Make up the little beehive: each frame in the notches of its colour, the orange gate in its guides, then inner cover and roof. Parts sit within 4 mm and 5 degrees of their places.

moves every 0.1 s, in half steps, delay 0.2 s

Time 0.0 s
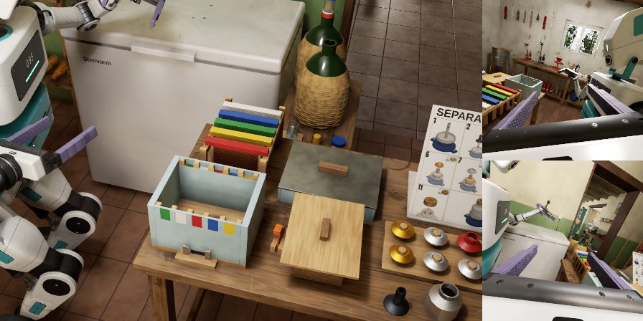C541 R410691496546507588588483455128e345752450 L426676604492507401408460505128e373717680

hold
R500496500 L500496500
R500482500e500482500 L500482500e500482500
R500466500e499466502 L500466500e498466499
R500456500e501456498 L500456500e500456500
R500450500e504454491 L500450500e504454501
R500454500e504456495 L500452500e502456501
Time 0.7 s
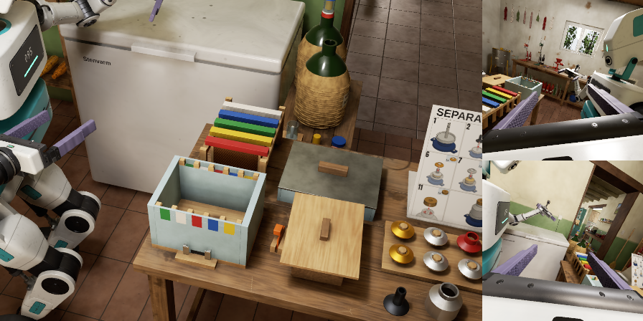C541 R410687496546507588588483455128e345748449 L427671604492507401408460505128e373713680

R500460500e500460500 L500460500e500460500
R500462500e499462502 L500464500e498462499
R500462500e499462502 L500462500e500462500
R500464500e498462503 L500464500e498462499
R500472500e493468513 L500472500e496466499
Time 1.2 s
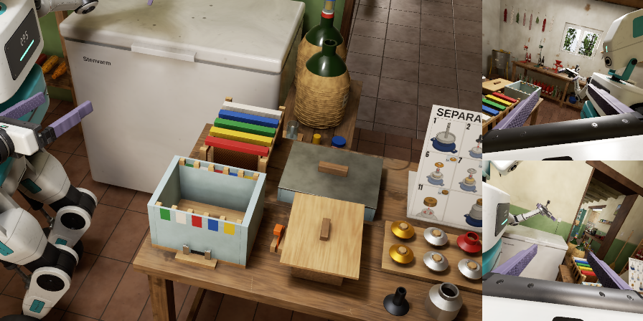C541 R410673496546507588588483455128e346736448 L426658604492507401408460505128e374701680

hold
hold
hold
hold
hold
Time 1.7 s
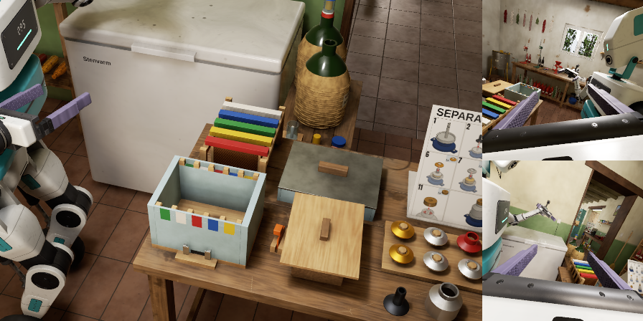C541 R410669496546507588588483455128e345730450 L426653604492507401408460505128e373694680

B501500501
B508500506
B522500516
B537501527
R506502502 B548502536
L503502502 B554502540
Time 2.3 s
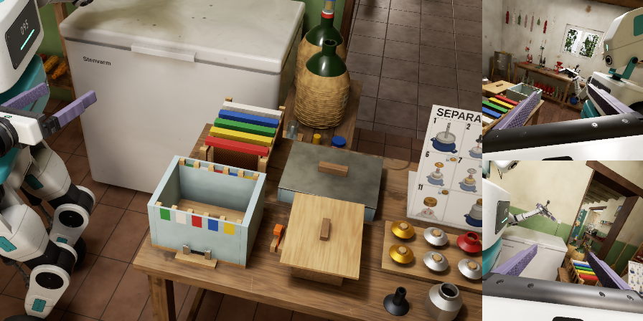C541 R415668497544506589589483457128e351730450 L429653606494507400408461503128e374694680

B555502541
B551502538
B542501531
B528501522
B513500511
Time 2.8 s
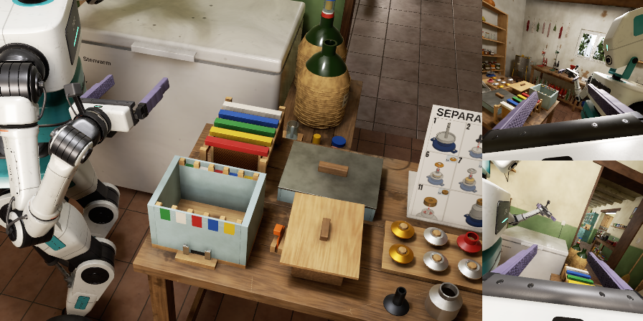C541 R448669509532507595594483470128e395730454 L448653619507507401409460490128e383694686

hold
hold
hold
hold
hold
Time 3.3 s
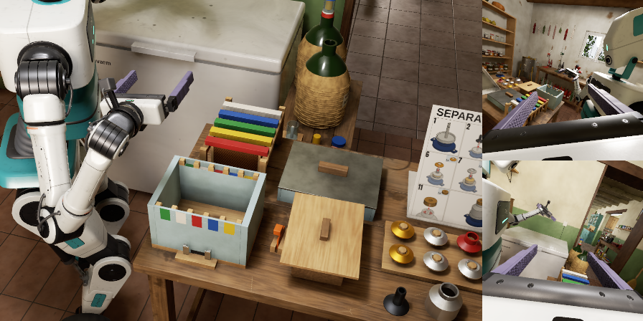C541 R461669516526507596595483475128e407730457 L454653625513507401409460486128e386694688

hold
R508506503498502503500
R517514510497506508500
R532526518495510514500
R547536524493514520500
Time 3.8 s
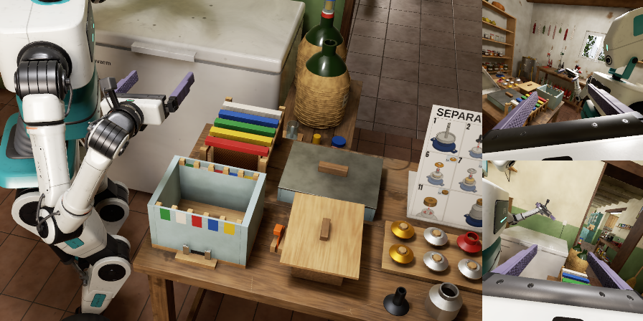C541 R462670516528508596595485474128e406730456 L454653625513507401409460486128e386694688

R559546531492518524500
R564552534490522527500
R565552532489524529500
R565552530490524527500
R562550527490522527500
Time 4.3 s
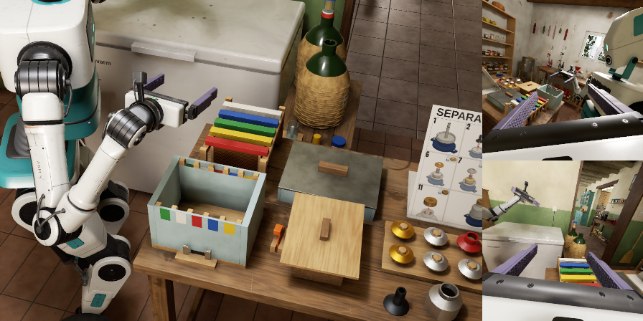C541 R475680523537520590592500462128e406727453 L454653625513507401409460486128e386694688

R557546524489522529500e547472480
R552542520491524530500
R547540517489524529491
R539534511490526525500
R531526505489528522480
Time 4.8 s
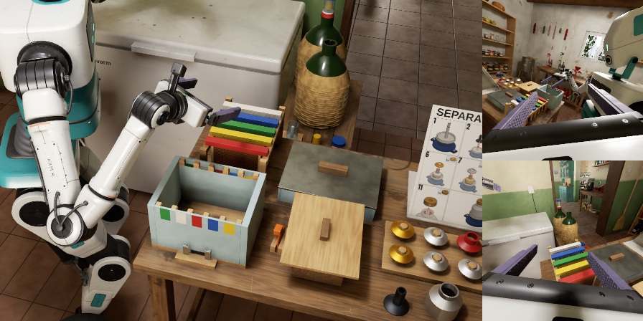C541 R492695532547543577578522441128e417720447 L454653625513507401409460485128e386694688

R523520502488528521500
R521518498486530519489
R518518496485530517500
R516516495487530518489
R515514493487530518500
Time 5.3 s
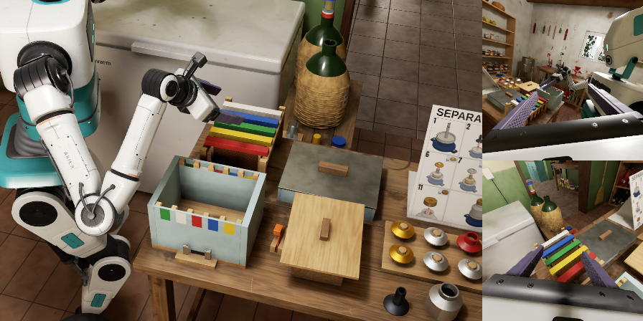C541 R500702533555562557553526420097e433712447 L454653625513507401409460486128e386694688

R514514495487528518488
R510514493486528519500e558468532
R507512490486530519489e556452518
R505510489487530518500e551444515
R504510488487528518489e544444514
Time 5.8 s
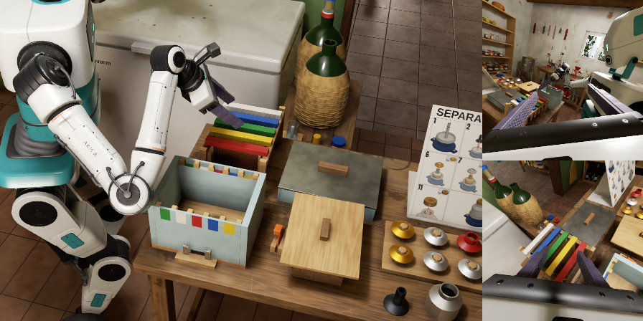C541 R503706531555577531524522405064e449705456 L454653625513507401409460486128e386694688

R504510488486528519500e542446520
R503510490486528519488e540446524
R501510491487530518500e534454522
R500512490489528519492e528450520
R499512492490524517500e522448514
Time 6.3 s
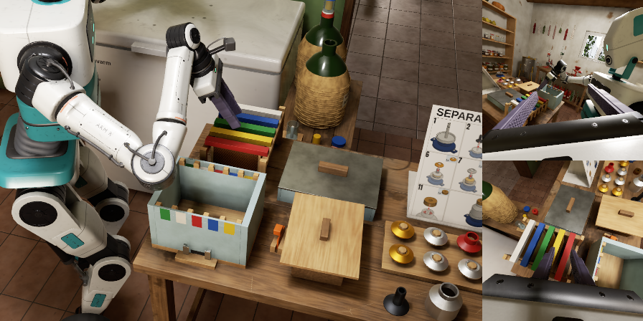C541 R504709528546589505493510401040e462690461 L454653625513507401409460486128e386694688

R497514493491520513500e517452507
R501530496495512506500e505468496
R505548496499504502500e492482477
R502546497e491490481
R500532500e493498485
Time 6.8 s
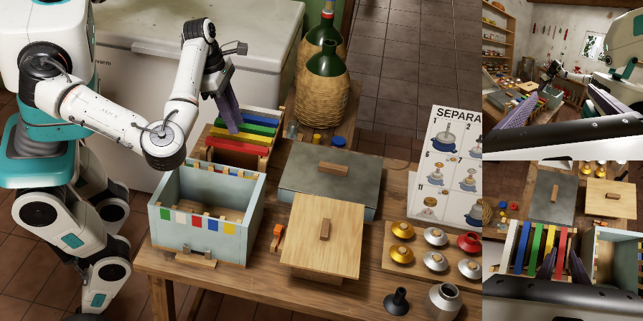C541 R505715526535593490474500403032e467678464 L454653625513507401409460486128e386694688

R499516502
hold
hold
hold
R502508501
R502518501e500494500
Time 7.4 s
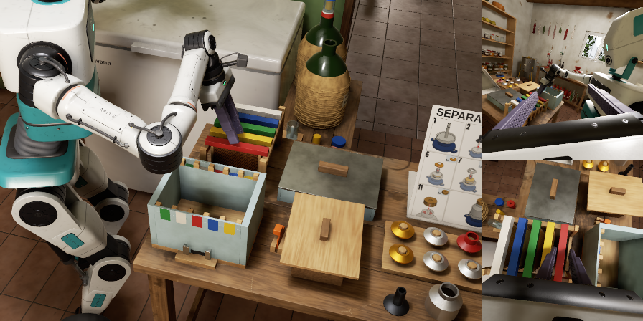C541 R505721525535593491474500403032e465677461 L454653625513507401409460486128e386694688

R500530503e499488494
R500534503
R502530501
R500522500502498501500
R500512500
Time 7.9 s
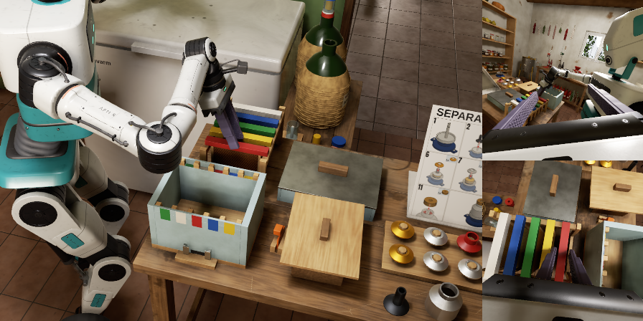C541 R505727526535593490474500403032e465676460 L454653625513507401409460486128e386694688

R500502500500500500500
hold
R499500502500500500468
hold
R500500500
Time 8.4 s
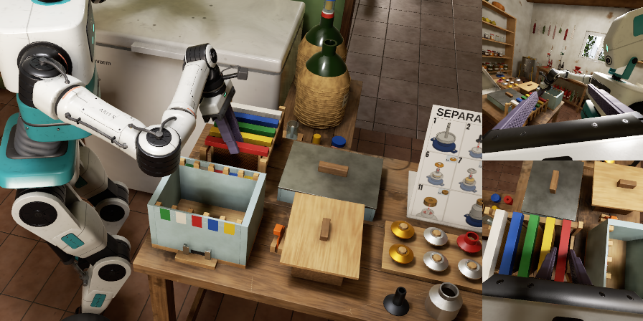C541 R505730526534593491475500403032e465678459 L454653625513507401409460486128e386694688

hold
hold
hold
R500488500
R500474500
R502452501
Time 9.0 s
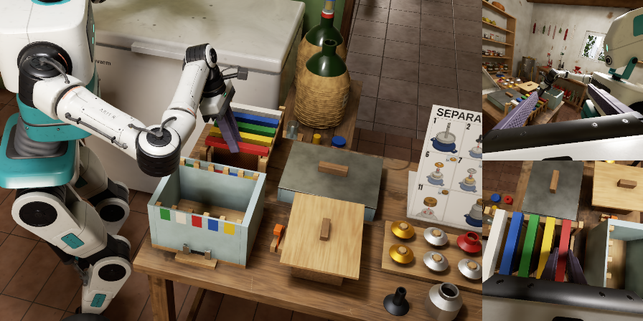C541 R505730526534593491475500403021e464678459 L454653625513507401409460486128e386694688

R500430500e508458503
R500412500e507424500
R500402500e504406501 Le500496500
R500406497e496408499
R497418493e490422497
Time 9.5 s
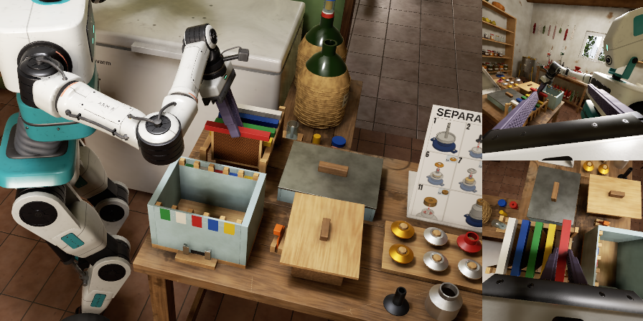C541 R505714526534593491475500403021e466667460 L454653625513507401409460486128e386694688

R494436481500498500500e480442483
R491458471500494500500e474462471
R492478474500486500500e475484467
R494488481500476500500
R496490482500470500500
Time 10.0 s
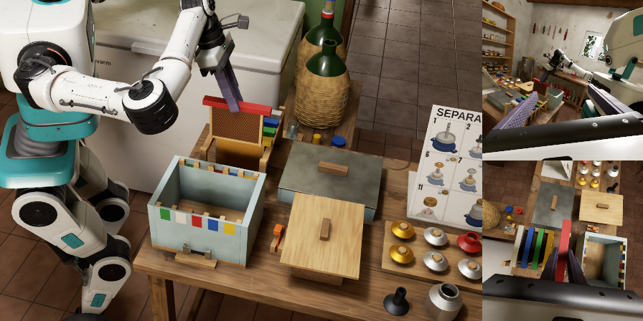C541 R504695523535593492476500403021e462648456 L454653625513507401409460486128e386694688

R492490480498466499500
R492490477500464500500
R492492474499464502500
R489492470500464500500
R489492470500464500500
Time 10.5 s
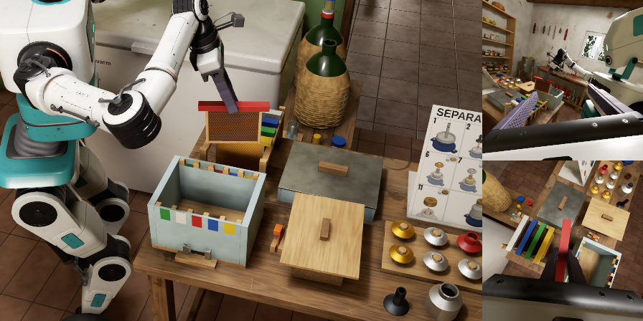C541 R502691516536593502506500400021e455650446 L454653625513507401409460486128e386694688

R488490469500466500500
R486492468500466500500
R487492466500464500500
R487492463499464502500
R487494463499464502500
